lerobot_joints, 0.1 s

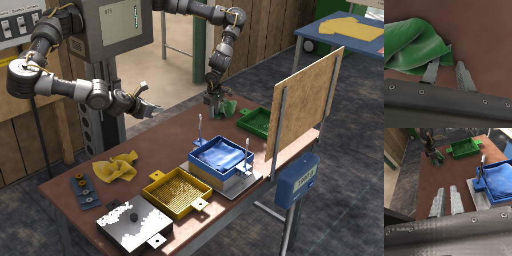R joints 80 52 -102 110 -20 20 63, 492 -126 251, 4 88 -47, 100 -4 0, 12. L joints 76 37 -115 105 -63 -21 161, 428 287 24, 1 7 -100, 8 -99 -7, 34. Torso joints 832. Base. Camera 1505 -1012 1049, -57 61 -55, 72 69 1
{"right_j1.pos": 80.2, "right_j2.pos": 52.4, "right_j3.pos": -102.2, "right_j4.pos": 109.6, "right_j5.pos": -19.7, "right_j6.pos": 20.4, "right_j7.pos": 62.6, "right_grip.pos": 11, "left_j1.pos": 75.8, "left_j2.pos": 37.0, "left_j3.pos": -115.2, "left_j4.pos": 104.7, "left_j5.pos": -63.1, "left_j6.pos": -21.0, "left_j7.pos": 160.9, "left_grip.pos": 31, "t1.pos": 832.5, "forward.pos": 0.0, "left.pos": 0.0, "turn_left.pos": 0.0}

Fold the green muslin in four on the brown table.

{"right_j1.pos": 80.2, "right_j2.pos": 52.4, "right_j3.pos": -102.2, "right_j4.pos": 109.6, "right_j5.pos": -19.7, "right_j6.pos": 20.4, "right_j7.pos": 62.6, "right_grip.pos": 11, "left_j1.pos": 75.3, "left_j2.pos": 36.9, "left_j3.pos": -115.3, "left_j4.pos": 104.2, "left_j5.pos": -62.7, "left_j6.pos": -21.2, "left_j7.pos": 160.5, "left_grip.pos": 31, "t1.pos": 832.5, "forward.pos": -0.1, "left.pos": 0.0, "turn_left.pos": 0.0}
